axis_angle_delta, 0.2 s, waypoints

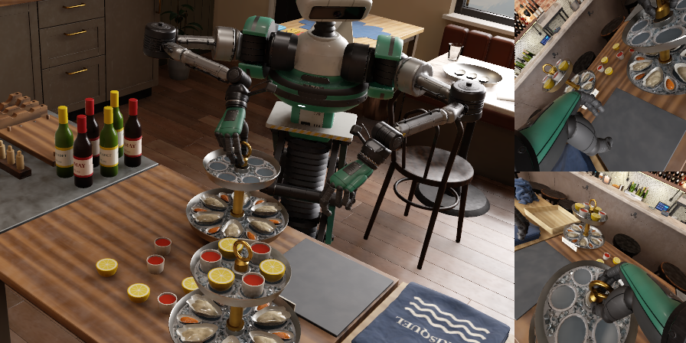R 434 -140 255, 5 28 -96, 98 -18 -1, 21, tips 15 27 124, 23 64 126, 6 62 126, -10 42 56, -22 42 51. L 542 144 220, -1 1 -100, -65 76 1, 50, tips 15 -14 125, 24 -79 125, 6 -79 125, -10 -40 66, -21 -39 60. Base. Camera 2010 170 1061, -87 -15 -46, -21 97 9

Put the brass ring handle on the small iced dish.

right position: 0.0 0.0 0.0; rotation: 0.00 0.00 -1.00 11.0; gripper: 0.8; thumb: 0.0 1.4 -0.4; index: 0.0 -0.7 -0.2; middle: 0.0 -0.6 -0.3; ring: 0.0 0.0 0.0; little: 0.0 0.0 0.0
left position: 0.0 0.0 0.0; rotation: -0.28 -0.93 -0.22 0.4; gripper: 5.1; thumb: 0.0 0.0 -0.1; index: 0.0 0.1 0.0; middle: 0.0 0.1 0.0; ring: 0.0 0.1 -0.1; little: 0.0 0.0 0.0
base: 0.0 0.0 0.0
